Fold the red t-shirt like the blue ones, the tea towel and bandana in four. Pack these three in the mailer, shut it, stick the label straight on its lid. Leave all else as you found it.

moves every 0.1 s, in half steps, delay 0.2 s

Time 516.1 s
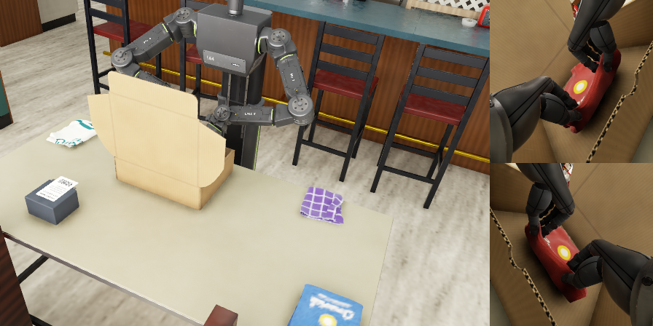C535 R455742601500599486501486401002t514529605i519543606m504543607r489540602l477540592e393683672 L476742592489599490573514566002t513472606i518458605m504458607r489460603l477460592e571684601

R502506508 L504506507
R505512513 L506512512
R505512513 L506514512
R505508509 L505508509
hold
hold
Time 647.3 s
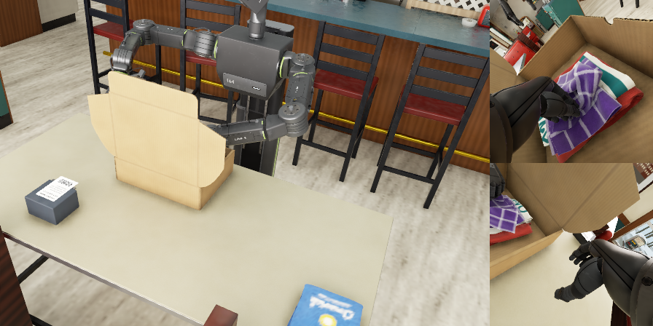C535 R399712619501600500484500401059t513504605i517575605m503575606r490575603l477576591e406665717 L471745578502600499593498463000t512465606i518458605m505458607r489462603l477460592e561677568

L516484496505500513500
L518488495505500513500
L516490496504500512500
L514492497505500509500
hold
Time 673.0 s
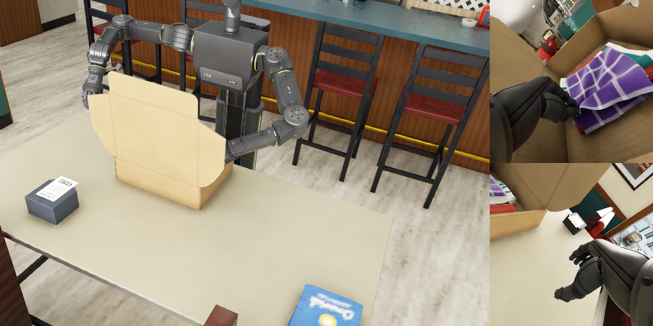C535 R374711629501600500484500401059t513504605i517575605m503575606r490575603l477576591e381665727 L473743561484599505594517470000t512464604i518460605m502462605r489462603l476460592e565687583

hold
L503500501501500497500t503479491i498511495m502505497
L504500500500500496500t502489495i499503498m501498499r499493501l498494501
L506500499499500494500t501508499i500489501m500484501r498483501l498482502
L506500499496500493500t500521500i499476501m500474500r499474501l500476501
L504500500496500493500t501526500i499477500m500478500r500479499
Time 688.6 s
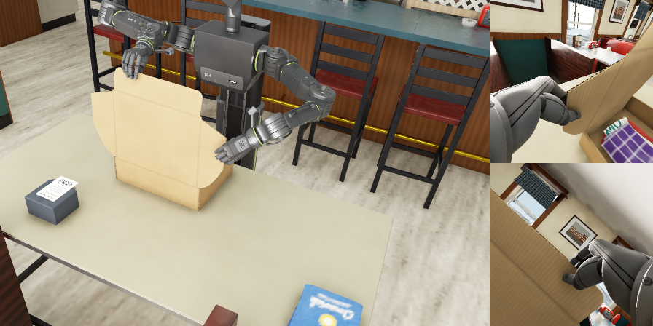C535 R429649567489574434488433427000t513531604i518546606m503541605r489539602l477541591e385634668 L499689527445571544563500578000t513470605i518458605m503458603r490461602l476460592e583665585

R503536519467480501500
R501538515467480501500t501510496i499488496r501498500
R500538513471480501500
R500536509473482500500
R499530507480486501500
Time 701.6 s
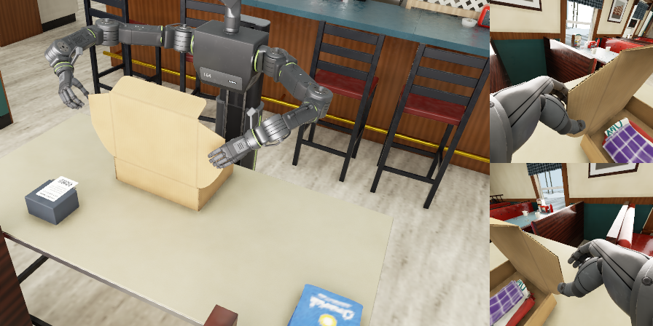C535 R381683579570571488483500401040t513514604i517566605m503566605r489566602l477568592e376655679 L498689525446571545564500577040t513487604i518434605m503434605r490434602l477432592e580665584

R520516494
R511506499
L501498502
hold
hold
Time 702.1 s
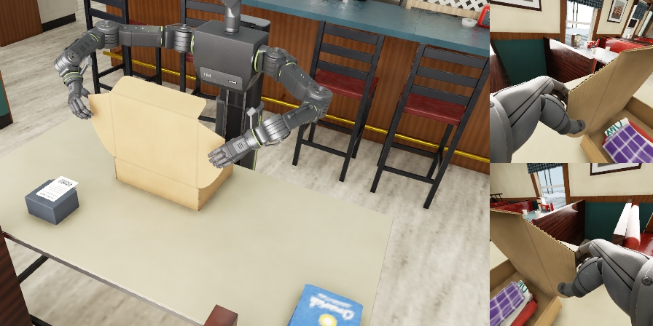C535 R389689576569571488483500402040t513514604i517566605m503566605r489566602l477568592e376657677 L498689525446571545564500577040t513487604i518434605m503434605r490434602l477432592e580665584

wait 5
Rt500505500i500495500m500495500r500495500l500495500 Lt500495500i500505500m500505500r500505500l500504500
hold
Rm500495500r500495500l500495500 Lm500505500r500505500l500504500
Rt500504500i500495500m500495500r500494500l499495500 Lt500496500i500504500m500505500r500505500l500504500
Rt500504500i500495500m500495500r500495500l499495500 Lt500496500i500504500m500505500r500505500l500504500
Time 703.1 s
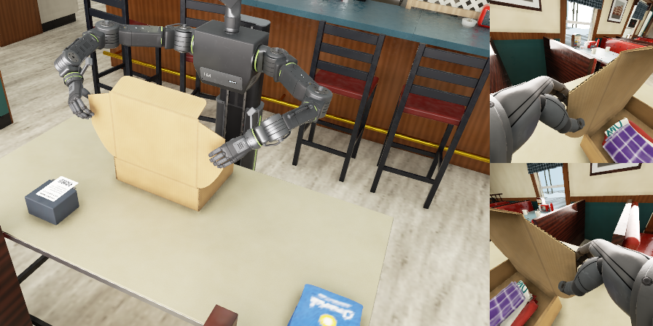C535 R389689576569571488482500402031t513518604i517561605m503561605r489561602l477563592e376657677 L498689525446571545564500577031t513483604i518439605m503439605r490439602l477436592e580665584

Rt500504500m500495500r500495500l500495500 Li500504500m500505500r500506500l500504500
Rt500504500i500495500m500495500r500494500l500495500 Lt500496500i500504500m500505500r500506500l500505500
Rt500504500i500495500m500495500r500494500l500495500 Lt500496500i500504500m500505500r500506500l500505500
Rt500504500m500495500r500494500l500495500 Lt499496500i500504500m500505500r500506500l500505500
Rt500504500i500495500m500495500r500494500l500495500 Lt499496500i500504500m500505500r500506500l500506500
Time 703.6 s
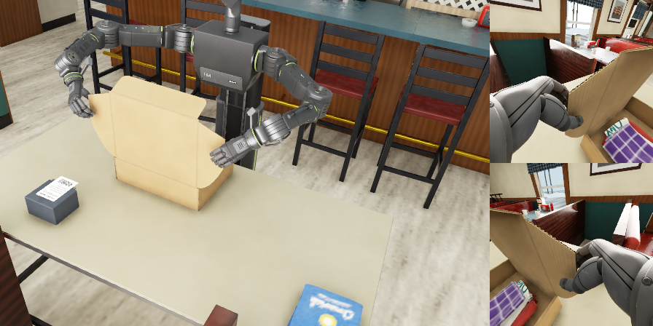C535 R389689576569571488482500402020t513522605i517555605m503555605r489554602l477556592e376657677 L498689525446571545564500577021t513479604i518444605m503445605r490446602l477441592e580665584

Rt500505500i500495500m500495500r500494500l500495500 Lt500496500i500504500m500505500r500506500l500506500
Rt500505500i500495500m500495500r500494500l500495500 Lt500496500i500504500m500505500r500506500l500506500
Rt500505500i500495500m500495500r500494500l500495500 Lt500495500i500504500m500506500r500506500l500506500
Rt500505500i500495500m500494500l500495500 Lt500495500i500504500m500506500l501506500
Rt500505500i500494500m500495500l500496500 Lt500495500i500504500l501505500
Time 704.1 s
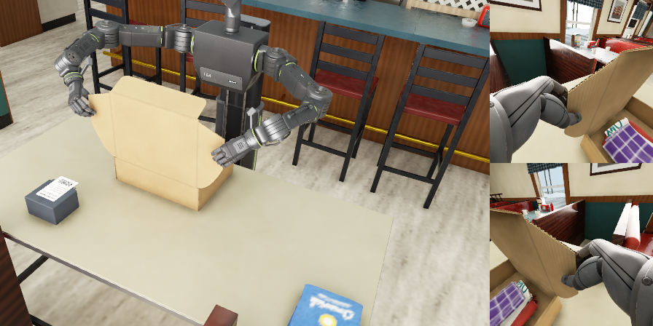C535 R389689576569571488482500402007t513529605i517548605m503547605r489545603l477549592e376657677 L498689525446571545564500577009t513473605i518450605m503453606r490455603l476450592e580665584

Rt500505500i500499500l500497500 Lt500500499i500505500
Rt500505498i500496498m500499499r500496500l500495500 Li500505500
Rt501513495i500492497m501497498 Lt500499499l500501500
Rt502521491i500490495m501495497 Lt501489497i499502498m500503498r500503500l500504500
Rt502522490i499491495 Lt502481494i499505497m501505497
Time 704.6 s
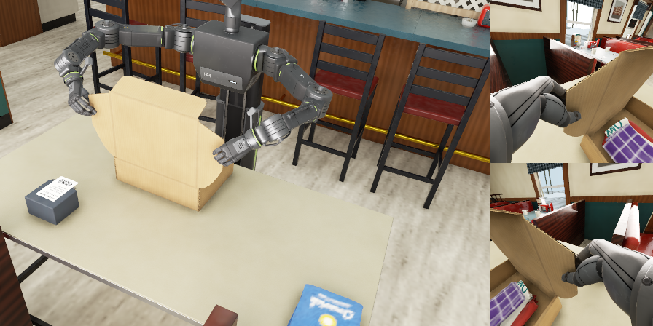C535 R389689576569571488482500402000t513531605i517544606m503543606r489540603l476542592e376657677 L498689525446571545564500577002t512472604i518456606m503458606r490458603l477456592e580665584

Rt502524490i499489495m500494498l500499500 Lt503477491i499508496m501506497
Rm500495498r501497498 Lt502480492i500509496r500502499
Ri499487495 Lm500507496r501504498
Rt501522490r501496498 L502498504m500508496r501505498
Lr501504498
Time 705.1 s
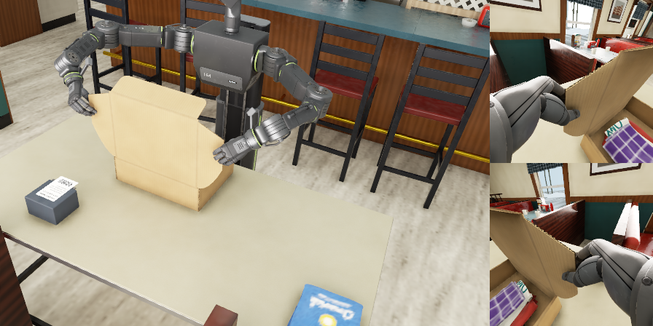C535 R389689576569571488482500402000t514533605i519544606m504542605r489539602l477540592e376657678 L498689525446571545564500577000t513468604i518456605m503458605r489460603l477460592e580665584

Lm501507497
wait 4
R503498505500502500500 L503498505500498500500
R505498509500504500500 L505498509500496500500
R508498516500510500500 L507498514500490500500
R512498523500516500500 L509498522500484500500
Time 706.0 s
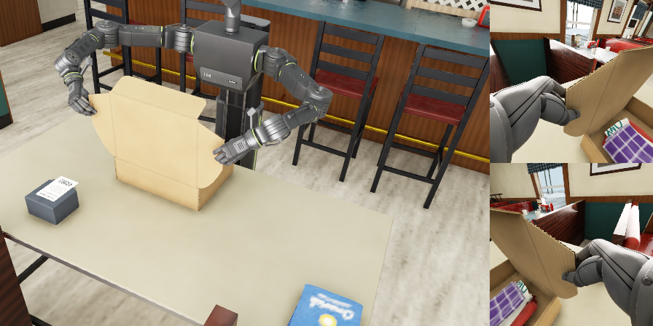C535 R389689576569571487482500402000t514533605i519544606m504542605r489538603l477540592e376657678 L498689525445571545564500577000t513468604i518456605m502459605r489461602l477460592e580665584

R517498529500522500500 L512498528500478500500
R519498533500526500500 L513498534500474500500t501481492m502507496
R523498533500530500500 L510498537502470499500
R525498532500532500500 L508498538502468499500e546480528
R528498528499532498500 L504498538500466500500e543478527
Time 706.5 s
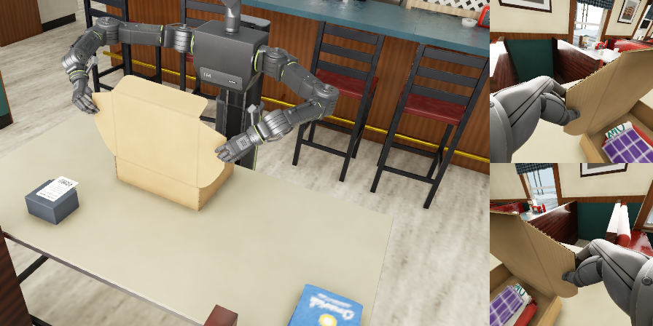C535 R390689579567571480471500404000t514532605i518543606m504542605r489539603l477540592e375656685 L500689528441571539555500584000t513468604i518456604m502459605r489461602l477460592e588664588

R531498525499532498500 L500498540500468500500e534480527
R534498523499532498500 L494498541501468502500e527482522
R538500521500532500500 L490498543501468502500
R543500518500532500500 L486500543501468502500
R543500514499532498500i498486494 L483500542500468500500
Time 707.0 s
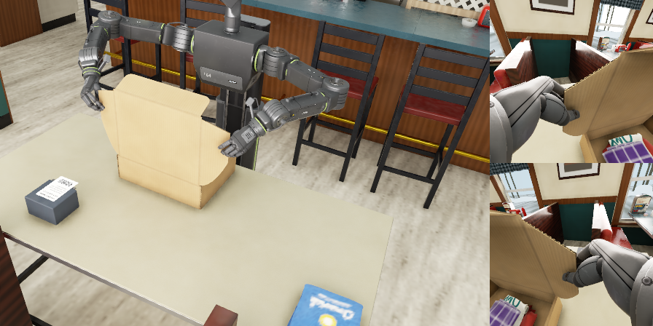C535 R395689585560571464449500414000t513532605i518544606m504541605r489538603l477540592e375652697 L502689535434571523532500595000t512468604i518456604m502459605r489461602l477460592e598660595

R544500511499532498500 L481500541500468500500
R542500508499532498500 L479500538500468500500
R543502505500530500500 L477502534500470500500
R539502502500526500500 L478502531501474502500
R533502499500518500500 L480502526501482502500
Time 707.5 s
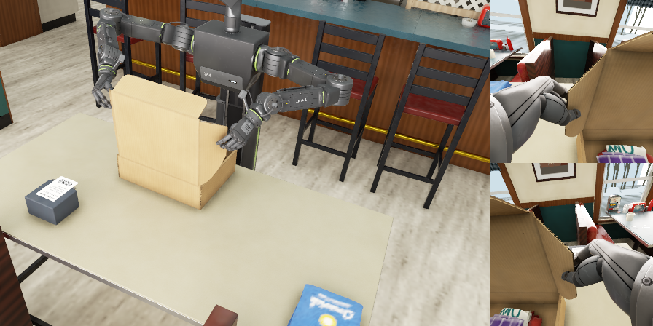C535 R401688588550571450430500429000t515533605i518546607m504542605r490535601l477540592e375652699 L500688542430571507510500600000t514468604i518454605m502459605r490464601l477460592e600659597

R526502498499512498500 L481502521501488502500t498482493m502507496
R521502496t497521491i498483493r500501500
hold
Lt495483493
hold
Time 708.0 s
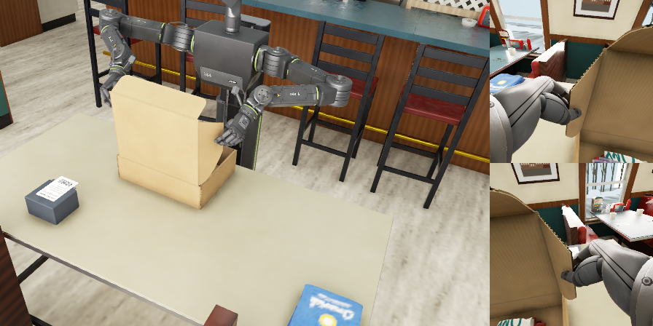C535 R405688588542571444421499439000t517533604i519547607m504542605r490535601l477540592e375651696 L498688545430571496496501600000t516467604i518452606m504457606r490464601l477460592e599660596

hold
R515502499501490497500t497511496i497491497m500497499 L490502512502510504500t497491497i499506498m500504498
R521502501498488496500t499500500i499500500m500501500 L488502517502514504500t501500500i500501500m500501500
R524502503498486496500t500499500i500501500r500501500l500501500 L488504520503518505500t500501500i500499500m500499500r500499500l500499500
R522504504497484495500t499499500i501501500m500502500r500502500l500502500 L488504520503518505500t499501500i501499500m500499500r500498500l500498500
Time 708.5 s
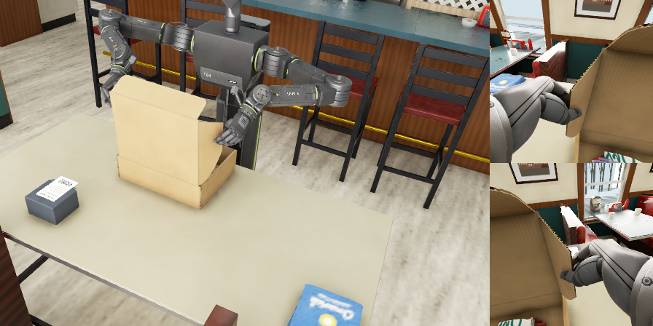C535 R406688588543571444421499438001t518532605i518549607m503542606r490536601l477540592e375651696 L497688545429571497497501600002t518468604i518451606m505456606r490464601l477460592e599660596

R520504503497482495500t498500499i502501499r500503500l500503500 L489504519503518505500t498500499i501500499m500499499r500497500l500497500
R518504504495482496500t498500499i501500499m500503500r500504500l499504500 L490504516503518505500t497500499i501500499m500499499r500496500l500496500
R518504504495482496500t496495499i501508499m500510500r499514501l499510500 L490504516503520505500t495506499i500496498m500489499r499486501l500487501
R518504504496480497500t494488499i500509497m500512500r499518502l500518500 L490504516501520506500t494513499i500491498m500486499r499477501l500482500
R518502504498480496500t492481498i500514496m500515500r500520501l500522500 L491504518501522506500t493520499i499485498m499484500r499474501l499481500
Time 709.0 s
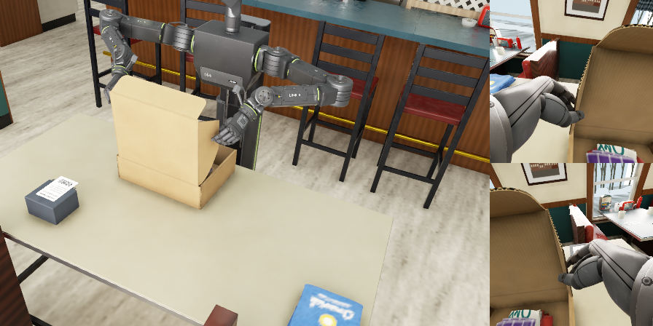C535 R409688589550568447427500432011t519526605i520555607m503545605r490540601l477543592e375652698 L496688549427569504506500600013t518474605i518444606m505453606r490461601l477456592e600660597

R517502503498480496500t495479499i499518495m500516500r501518501l501519501 L493502517501520506500t496522499i499479498m499482500r500476501l500480500
R516500505497480495500t498483500i498521496m500519500r501518500l500517500 L492502515501520506500t499515500i499479498m499483500r500484501l500483499
R516500505495480496500t501492501i497517498m500515500r500513500l501510499 L494500514501520506500t501506500i500484498r500489500l501489499
R516500505495480494500t501498501r500511499 L494500514503520505500l501494498
R516500505495480496500t501501500m500505499l500504499 L494500514503520505500i501497501
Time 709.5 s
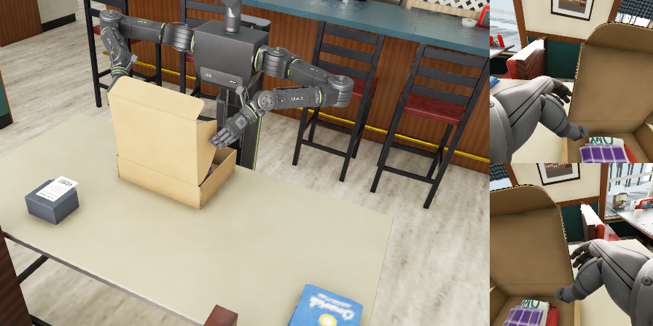C535 R413689590558566452437500423059t512503604i518579602m503569606r490568603l476572592e375653699 L494689552426565515520500598062t512498604i516419603m504427605r489428603l476427592e601660598

R515502503497478495500i500499502m501503500 L494502514503520505500i502502501
R513502504497480495500i500496502 L493502513501520506500i502505502m500501500
R513502504497480495500i501492503m501500500 L493502513501520506500i502508502
R513500503497482495500i501491503m500499500e500496496 L493500513501520506500i502510503e495496496
R513500503497482495500i501491502e499502494 L495500512503520505500i503510502
